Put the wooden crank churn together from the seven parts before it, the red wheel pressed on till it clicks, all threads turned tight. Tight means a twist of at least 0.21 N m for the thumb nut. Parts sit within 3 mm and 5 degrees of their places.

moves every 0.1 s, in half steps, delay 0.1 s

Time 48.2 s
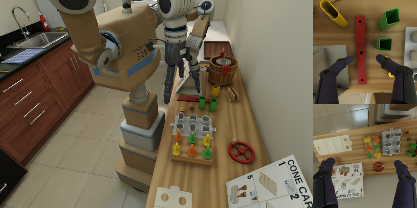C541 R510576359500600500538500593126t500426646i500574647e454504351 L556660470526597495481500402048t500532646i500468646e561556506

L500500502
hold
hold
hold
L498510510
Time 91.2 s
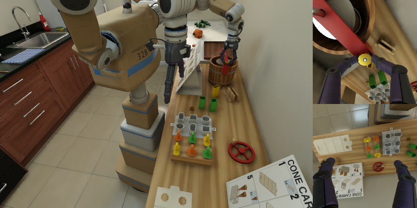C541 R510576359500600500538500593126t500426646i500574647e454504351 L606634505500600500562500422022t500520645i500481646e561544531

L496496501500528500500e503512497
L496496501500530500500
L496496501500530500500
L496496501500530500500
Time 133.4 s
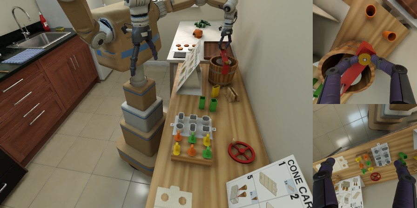C541 R483576398500600500555500583126t500426646i500574647e427504401 L617634562500600500593500537022t500520645i500481646e566547577

L496494500500538498500
L496494500500536500500
L496496500500536500500
L496496500500534498500
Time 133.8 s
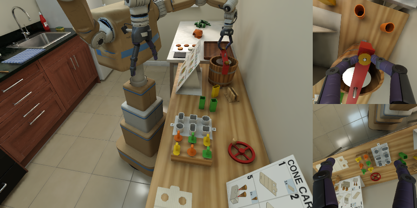C541 R483576398500600500555500583126t500426646i500574647e427504401 L617634562500600500600500507022t500519645i500481646e566547577

L496494500500532498500e502510496
L496494500500532500500
L496496502500530500500
L496494500500530500500
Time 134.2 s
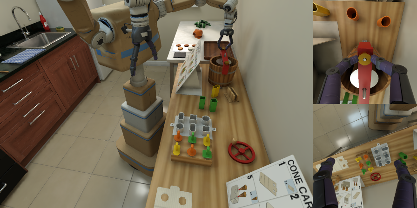C541 R483576398500600500555500583126t500426646i500574647e427504401 L617634562500600500599500484022t500520645i500481646e566548577

L496494500500528498500
L496496500500528498500
L496496500500528500500e503508492
L496494500500530500500
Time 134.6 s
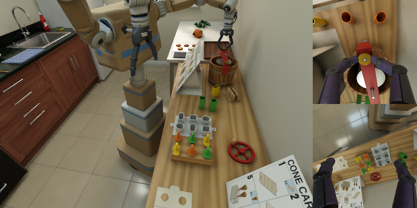C541 R483576398500600500555500583126t500426646i500574647e427504401 L617634562500600500593500464022t500519645i500481646e566547578

L496494500500530500500
L496494500500530500500
L496494500500528498500
L496494500500528498500e503508494
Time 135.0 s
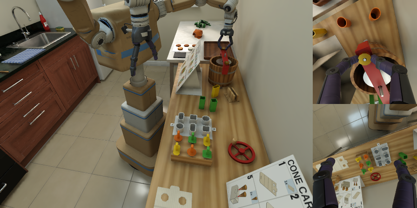C541 R483576398500600500555500583126t500426646i500574647e427504401 L617634562500600500583500444022t500520645i500481646e566547577

L496496500500530500500
L496496500500530500500
L496494500500528500500
L496494502500528500500
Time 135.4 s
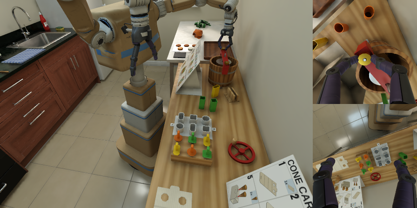C541 R483576398500600500555500583126t500426646i500574647e427504401 L617634562500600500570500429022t500519645i500481646e567548577

L496494500500530498500
L496494500500528498500
L496494500500522500500
L496496500500516500500
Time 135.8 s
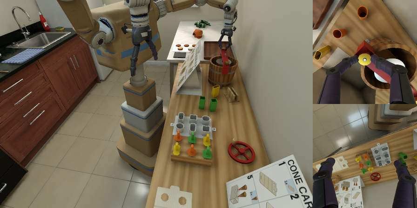C541 R483576398500600500555500583126t500426646i500574647e427504401 L617634562500600500554500416022t500520645i500481646e566547577

L496496500500512500500
L496494500500510500500
L496494500500510500500
L496494500500512498500
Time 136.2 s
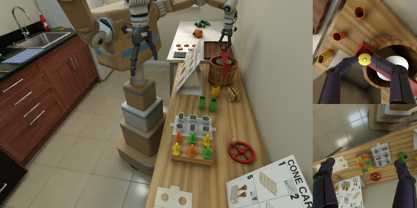C541 R483576398500600500555500583126t500426646i500574647e427504401 L617634562500600500547500412022t500520645i500481646e566547577

L496494500500512498500
L496494500500510500500
L496494500500510500500
L496496500500512500500
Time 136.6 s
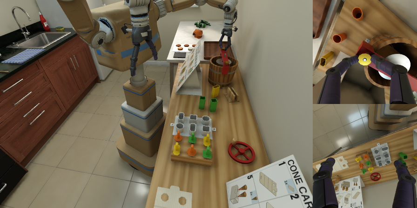C541 R483576398500600500555500583126t500426646i500574647e427504401 L617634562500600500541500409022t500520645i500481646e566547577

L496494500498512500500e502510496
L496494500498512500500
L496496500500512500500
L496494500500512500500
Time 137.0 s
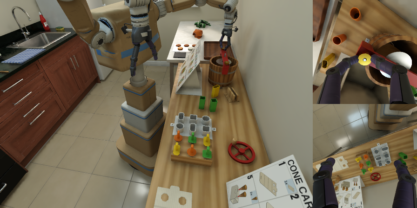C541 R483576398500600500555500583126t500426646i500574647e427504401 L617634562500600500534500406022t500520645i500481646e566548577

L496496500500498500500
hold
hold
hold
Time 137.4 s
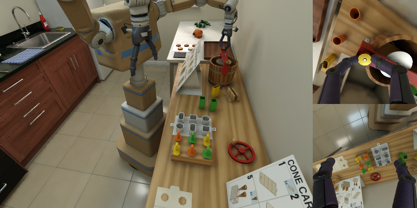C541 R483576398500600500555500583126t500426646i500574647e427504401 L617634562500600500534500406022t500520645i500481646e567548577

hold
L496496500500510498500
L496496500500518498500
L496496500498516500500
hold
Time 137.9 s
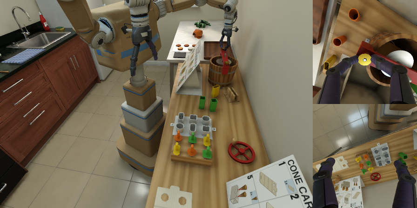C541 R483576398500600500555500583126t500426646i500574647e427504401 L617634562500600500529500404022t500520645i500481646e566548577

L496496500500504500500
hold
Lt500479491i500531485
Lt500493498i500511497
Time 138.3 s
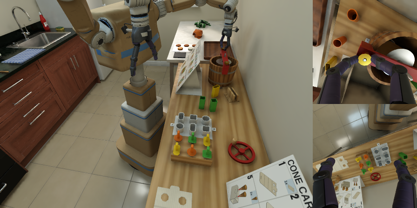C541 R483576398500600500555500583126t500426646i500574647e427504401 L617634562500600500526500403023t500520645i500481646e566548577

Lt500501500i500499500
Lt500503500i500497500
L494492499t500504500i500497500
L494476499
L492454497500502500500
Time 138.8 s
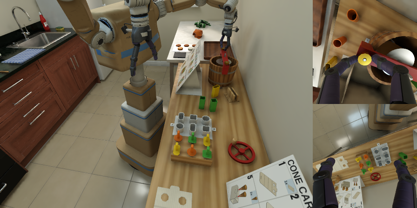C541 R483576398500600500555500583126t500426646i500574647e427504401 L617633562500600500525500403029t500523645i500477646e566547577

L485436492500504500500i500498500
L472430485500506500500t500501500i500498500
L451448472500506500500i500498500
L432470460500506500500t500502500
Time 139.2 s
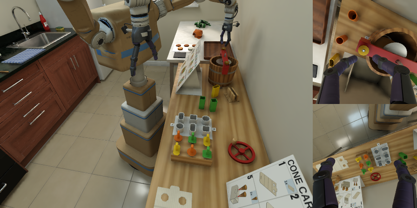C541 R483576398500600500555500583126t500426646i500574647e427504401 L615623561500600500523499403033t500525645i500476646e564541579

L423494453500506500500i500499500
L423508451500506500500
L438512460t500500501
L453510472500502502500
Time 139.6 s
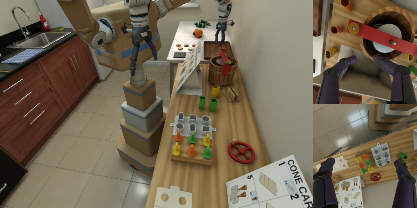C541 R482576398500600500555500583126t500426646i500574647e427504401 L601620552501600500518500402036t500526645i500474647e562539587

L475504487
hold
hold
hold
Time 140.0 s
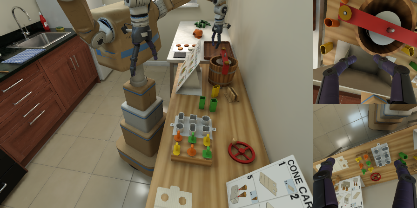C541 R483576398500600500555500583126t500426646i500574647e427504401 L595622548501600500517500402036t500526646i500474647e561540588

hold
hold
B503496497
B509490492
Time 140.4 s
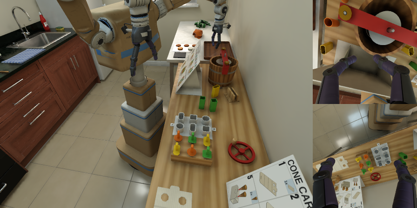C541 R483576398500600500555500583126t500426646i500574647e427504401 L595622548500600500518500402036t500526646i500474647e562540588

L496496496 B515481485
B521474479
B526466473
B531460468
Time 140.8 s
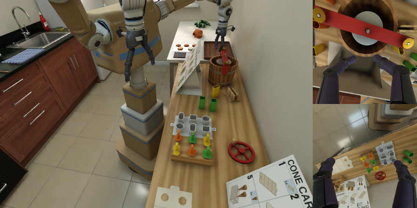C541 R478576386500600500559500581126t500426646i500574647e424504393 L598622530500600500513500401036t500526646i500474647e565540574

B535455464
B539451460
B542446457
B542445456
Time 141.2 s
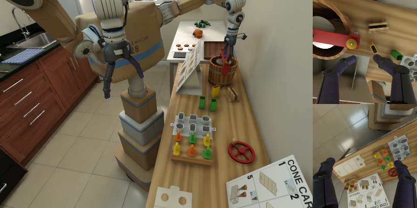C541 R466576360500600500568500574126t500426646i500574647e413504373 L601622490500600500502500400036t500526646i500474647e573540540

B543443455
B544443455
B543445457
B541447458
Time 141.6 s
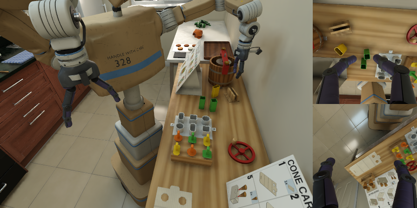C541 R448576330500600500576500564126t500426646i500574647e397504351 L599622442500600500489500401036t500526646i500474647e577540495

B538450460
B534455464
B530461469
B526467474
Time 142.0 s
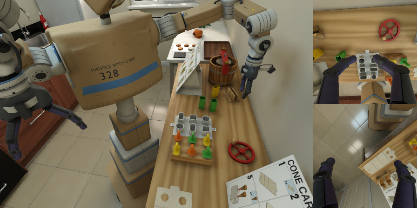C541 R430576306500600500583500556126t500426646i500574647e381504332 L592622401500600500478500402036t500526646i500474647e576540456

B521474479
B514482486
B507491493
hold
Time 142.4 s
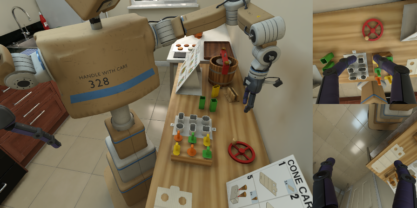C541 R420577295500600500586500551126t500426646i500574647e371504323 L586622381500600500473500404036t500526646i500474647e574540434

hold
hold
hold
hold
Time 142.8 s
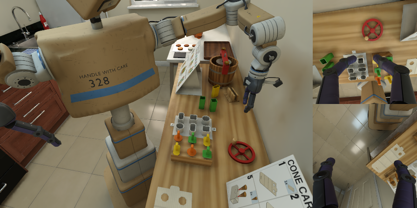C541 R420576296500600500586500551126t500426646i500574647e371504322 L587622382500600499473499404036t500526646i500474647e574540432

hold
hold
hold
hold
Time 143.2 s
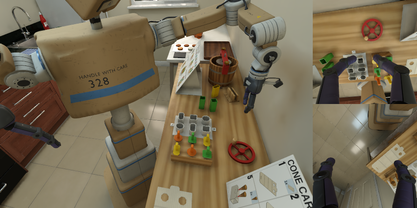C541 R420576296500600500586500551126t500426646i500574647e371504322 L587622382500600500473500404036t500526646i500474647e574540432

hold
L500516494
L506536485
L511562477
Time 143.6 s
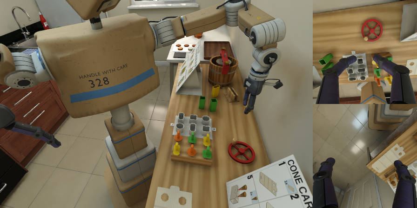C541 R420576296500600500586500551126t500426646i500574647e371504322 L587624381500600500473500404036t500526646i500474647e574540432

L515578470
L517596464
L519600462
L517594464
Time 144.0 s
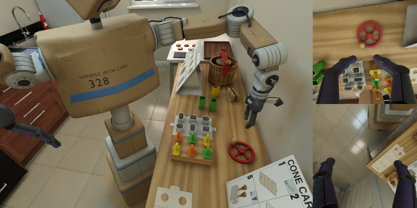C541 R420576296500600500586500551126t500426646i500574647e371504322 L591642374500600500473500404036t500526646i500474647e574548422

L514582468
L511562475
L507542483
L502518493
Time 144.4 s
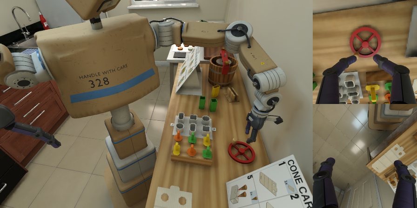C541 R420576295500600500586500551126t500426646i500574647e371504322 L594658368500600500473500404036t500526646i500474647e571559411

L499502498
hold
hold
L495512504
L494530506
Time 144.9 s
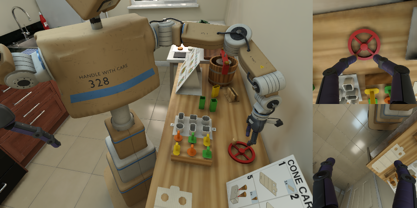C541 R420576296500600500586500551126t500426646i500574647e371504322 L595660367500600500473500404036t500526646i500474647e571561409

L494550506
L493564504
L495566504
L497562503500500500500
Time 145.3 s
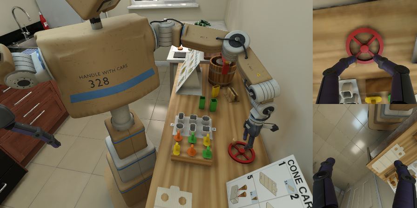C541 R420576296500600500586500551126t500426646i500574647e371504322 L594670368500600500473500404036t500526646i500474647e569568407

L499550503
L496542501t500498500i500501500
L496530501499500498500t500495499i500506499
L497522503t500495500i500505500
